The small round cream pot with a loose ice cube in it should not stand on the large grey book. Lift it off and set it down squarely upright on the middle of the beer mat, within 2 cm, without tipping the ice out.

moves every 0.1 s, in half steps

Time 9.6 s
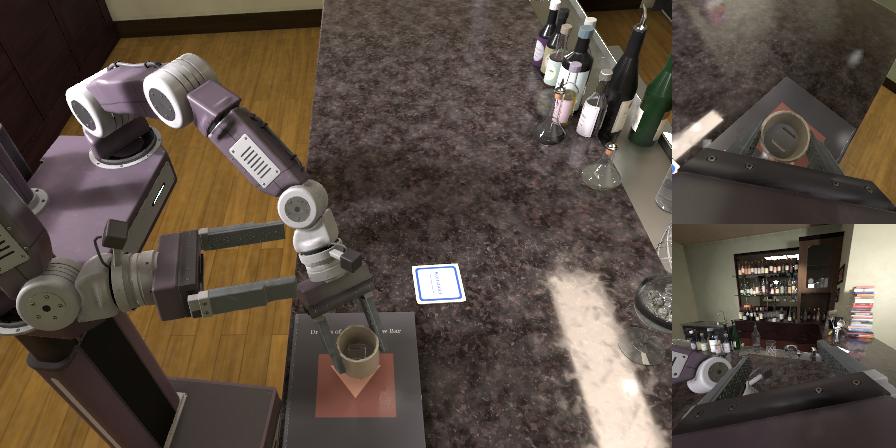C546 R477623356598507520521477405110e381566365 L496694360527581448411500454066e433608429

L498498504
hold
L503496508
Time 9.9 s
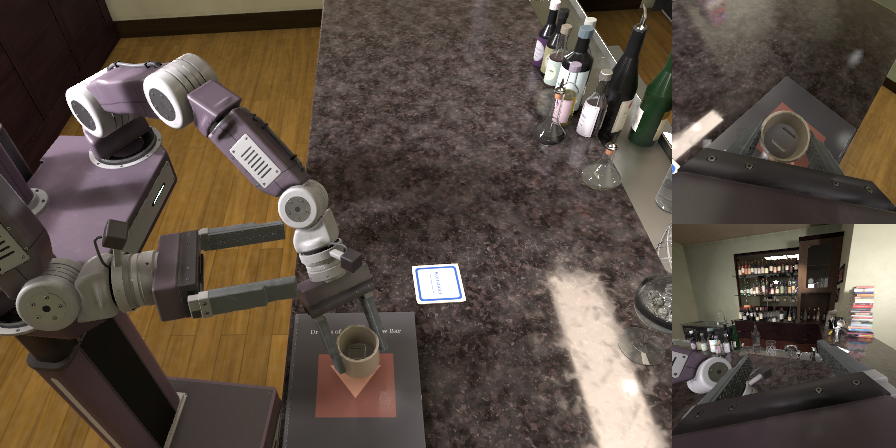C546 R477623356598507520521477405110e381566365 L496694360527581448411500454066e433608429

L511492517500496500500
L524490535500490500500
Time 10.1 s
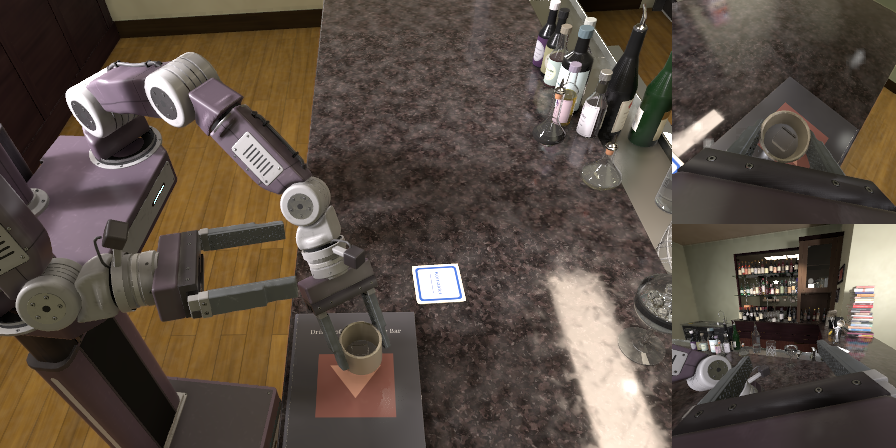C546 R477623356598507520521477405110e381566365 L498694362528581448412500452066e434607430

L539492554500484500500
L555494571500480498500
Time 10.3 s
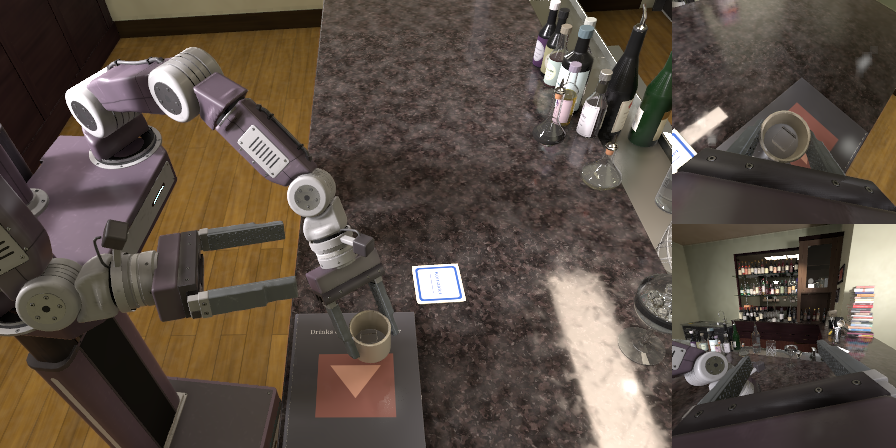C546 R477623356598507520521477405110e381566365 L503693368531581450415500447066e435607432

L565498582500476500500
L572500590500472500500
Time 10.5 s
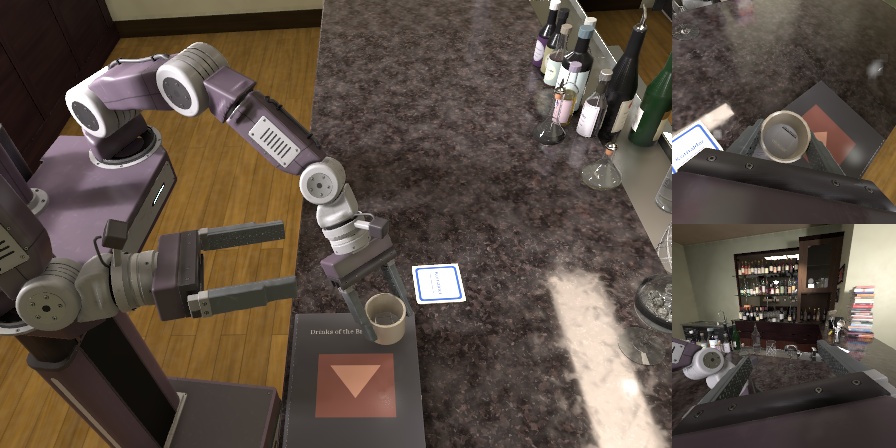C546 R477623356598507520521477405110e381566365 L511693376535581453421500439066e437607435

L574504593500470500500
L572504594500472498500
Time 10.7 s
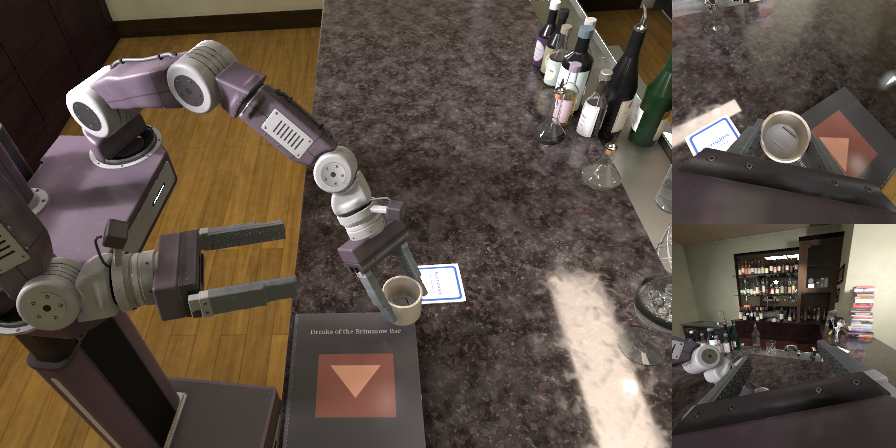C546 R477623356598507520521477405110e381566365 L519694386540581457427500431066e440608439

L572504594500472498500
L570508592500472500500
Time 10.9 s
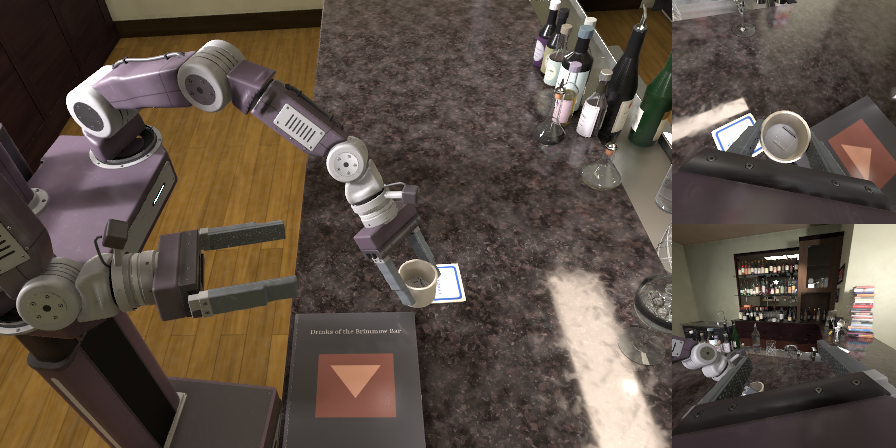C546 R477623356598507520521477405110e381566365 L527695396545581461435500424066e442610443

L566518586500474500500
L557530575502478498500
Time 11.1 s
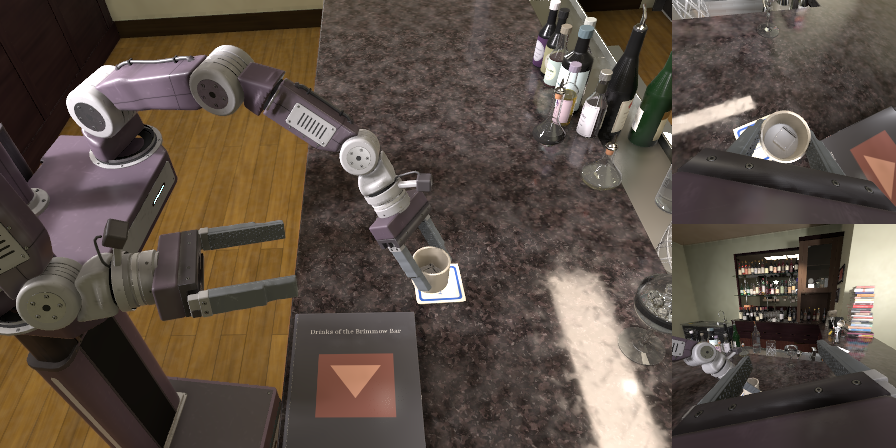C546 R477623356598507520521477405110e381566365 L533697404547581465442499419066e445614446

L541542551502486498500
L524546531500492498500
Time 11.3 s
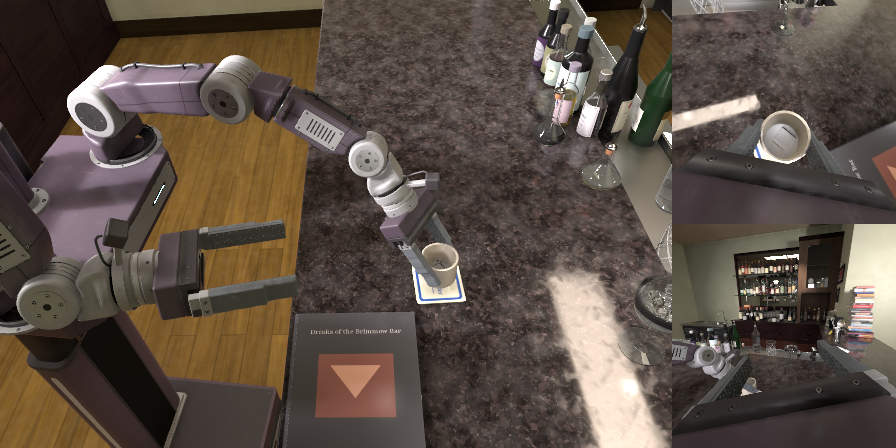C546 R477623356598507520521477405110e381566365 L538702409549581468445500416066e447620448

L509542513
L500534504500498500500
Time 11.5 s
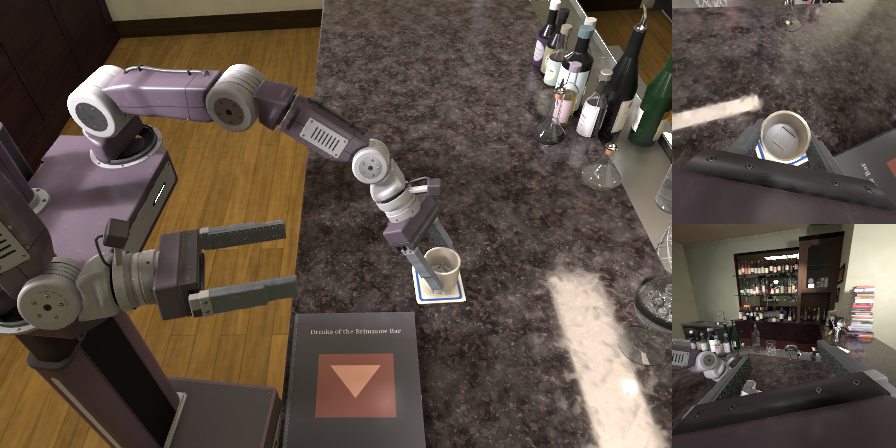C546 R477623356598507520521477405110e381566365 L539707410550581468446500416066e448625449

L496522500
L496514500
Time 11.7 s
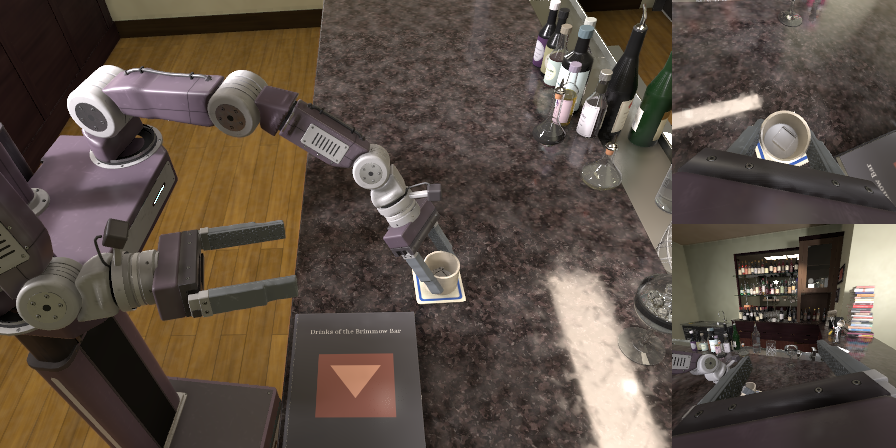C546 R477623356598507520521477405110e381566365 L539709410550581469446500416066e449628449

hold
hold
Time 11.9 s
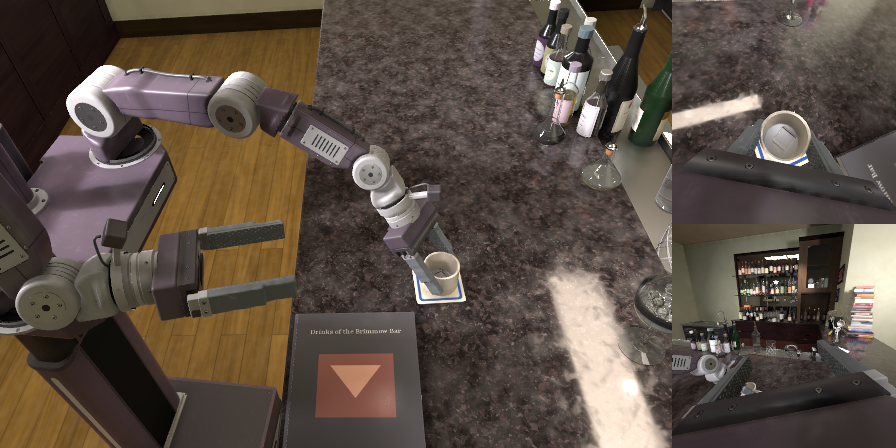C546 R477623356598507520521477405110e381566365 L539709410550581468446500416066e449628449

hold
L496502502500500500540
L496502502500500500540
L496502502500500500540
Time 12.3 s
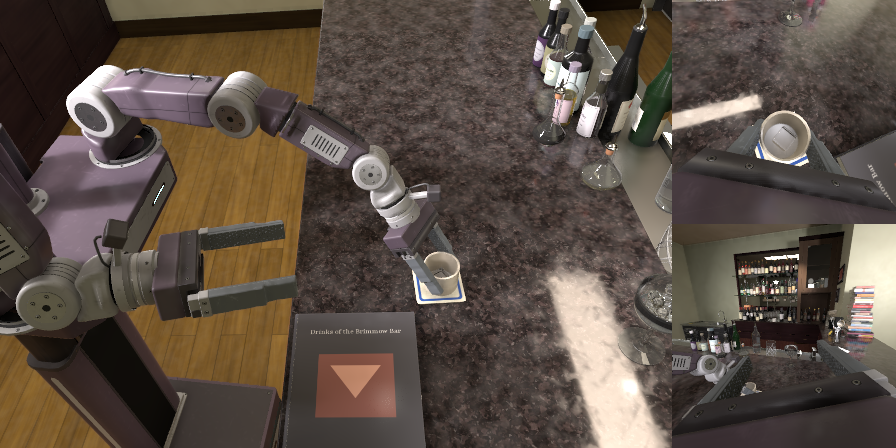C546 R477623356598507520521477405110e381566365 L539709410550581469446500416071e449628449

L496502502500500500539
hold
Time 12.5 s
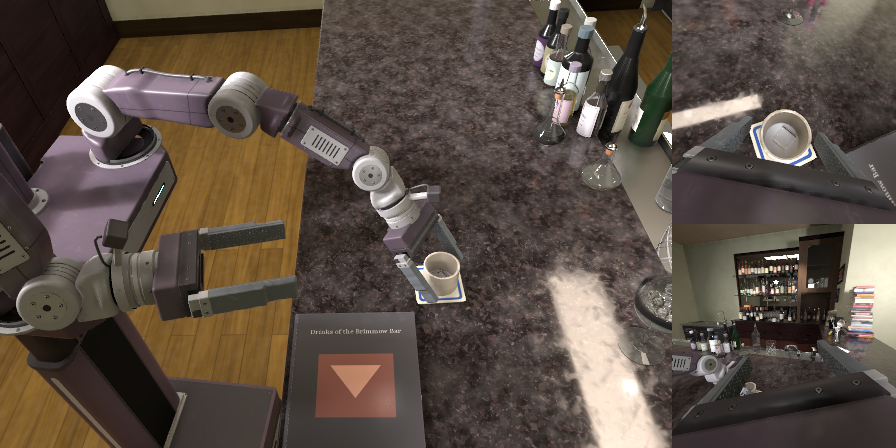C546 R477623356598507520521477405110e381566365 L539710410550581469446500416106e449628449

hold
L496492502
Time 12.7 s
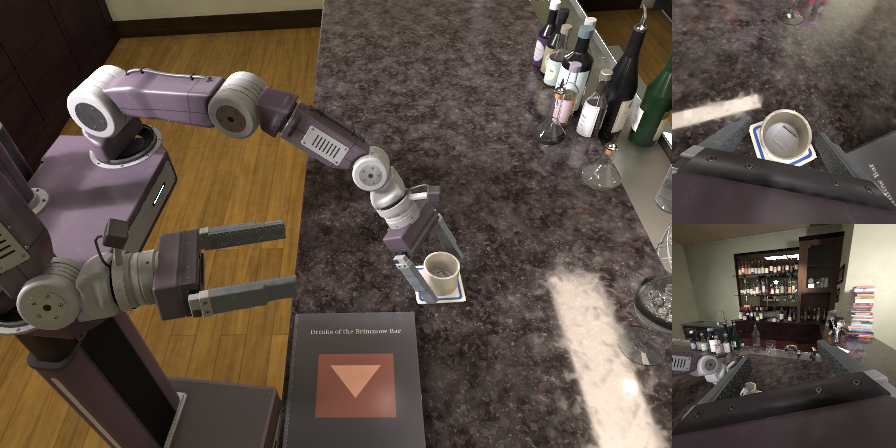C546 R477623356598507520521477405110e381566365 L538710410550581469446500416110e449628448

L490480507
L483464511
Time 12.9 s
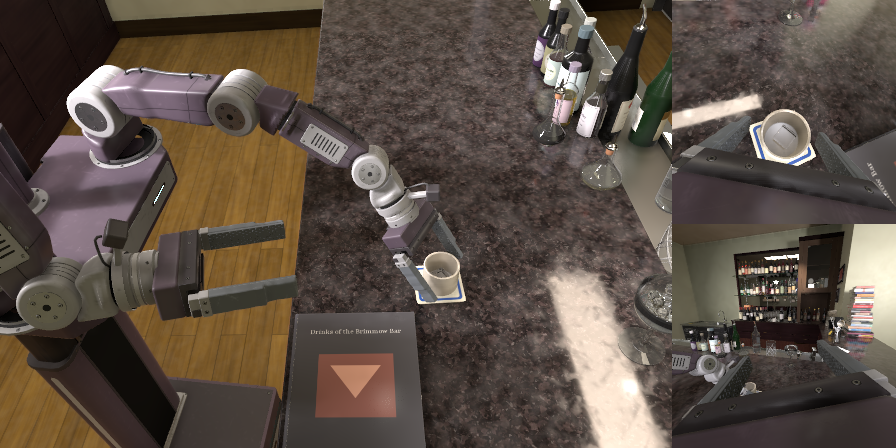C546 R477623356598507520521477405110e381566365 L538708411550581469447500416110e448626449

L471446518
L463430522
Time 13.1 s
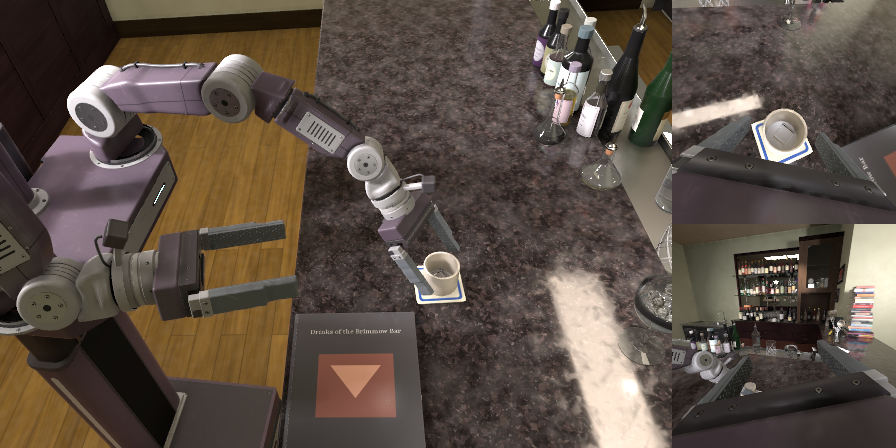C546 R477623356598507520521477405110e381566365 L536703412550581469447500415110e447618449

L458418527
L456414527
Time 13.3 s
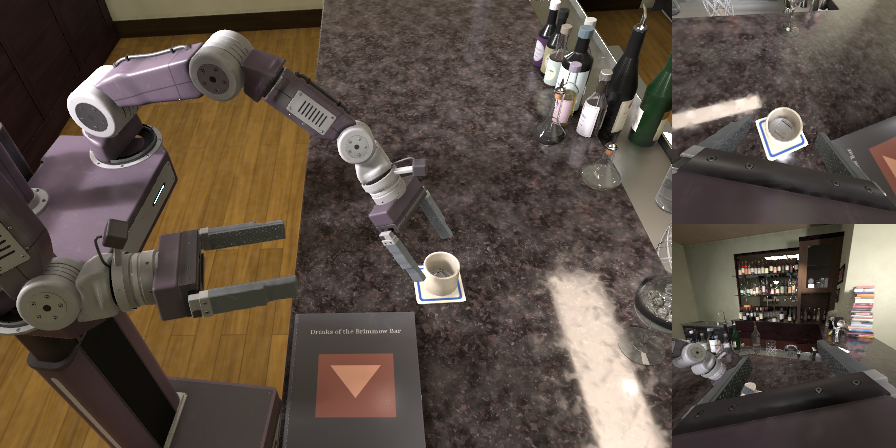C546 R477623356598507520521477405110e381566365 L532695414550581468447500415110e444607451

L460420527
L467434522
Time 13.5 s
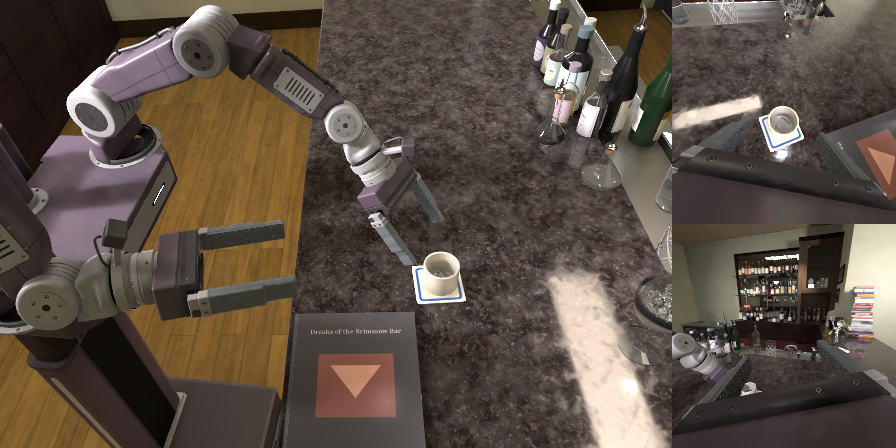C546 R477623356598507520521477405110e381566365 L527686417550580469447500415110e440599453

L475452516
L485468511
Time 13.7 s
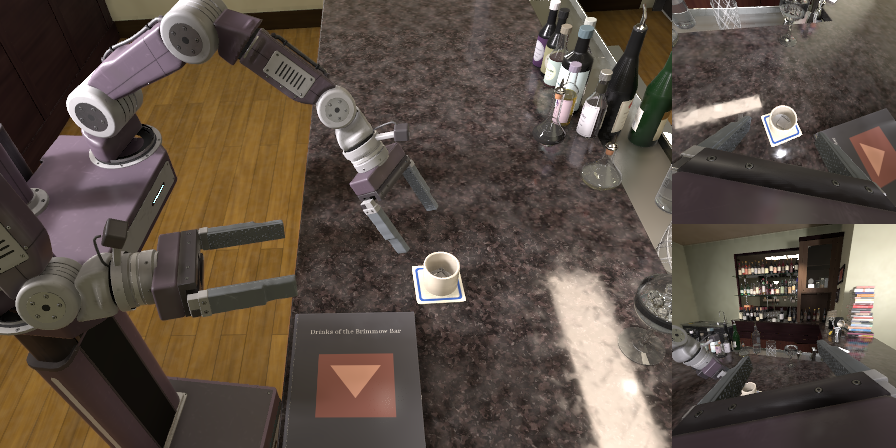C546 R477623356598507520521477405110e381566365 L525681419550581468447500415110e437594454

L492484506
L496496502
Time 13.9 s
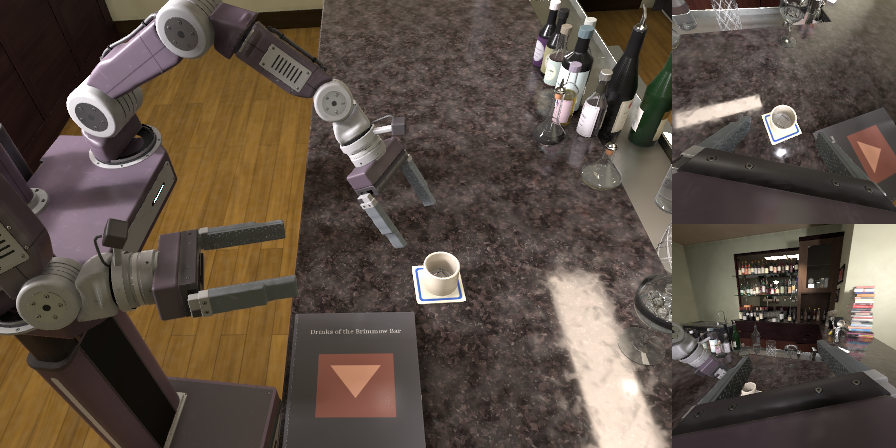C546 R477623356598507520521477405110e381566365 L524679419550581469446500416110e436592455

hold
hold
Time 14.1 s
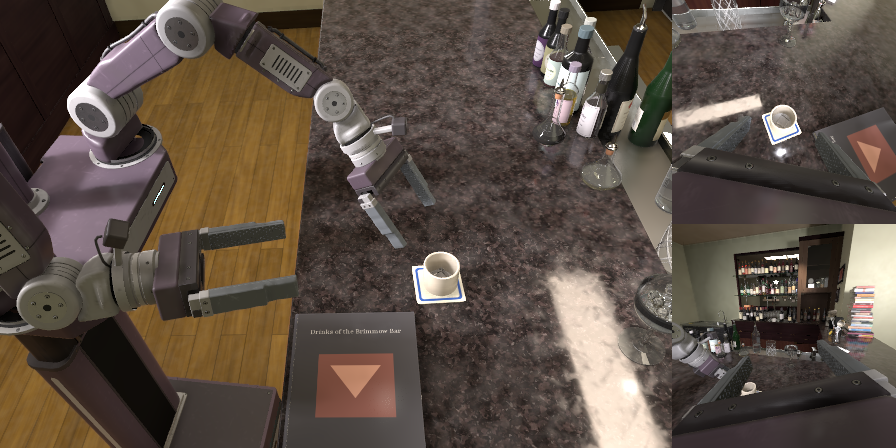C546 R477623356598507520521477405110e381566365 L524679419550581469446500416110e436592455

hold
hold
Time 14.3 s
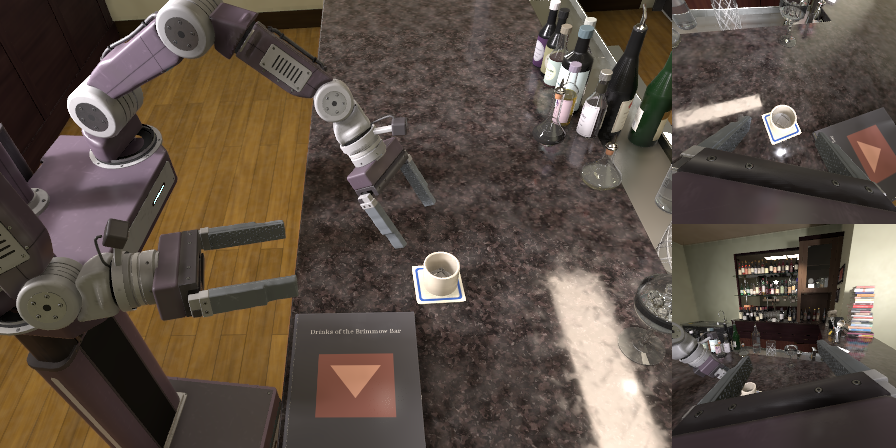C546 R477623356598507520521477405110e381566365 L524679419550581469446500416110e436592455

hold
hold
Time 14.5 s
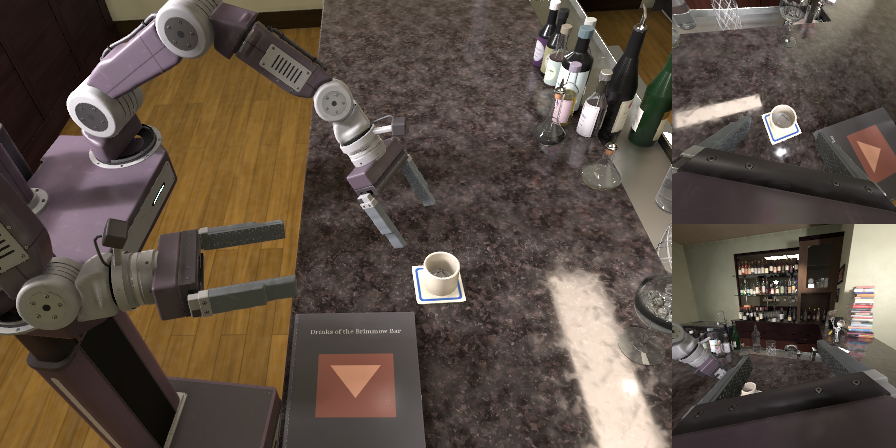C546 R477623356598507520521477405110e381566365 L524679419550581469446500416110e436592455

hold
hold
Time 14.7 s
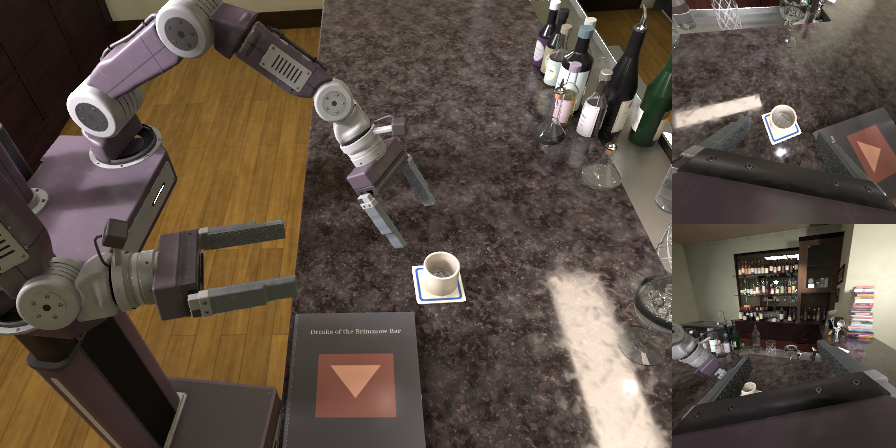C546 R477623356598507520521477405110e381566365 L524679419550581469446500416110e436592455

done
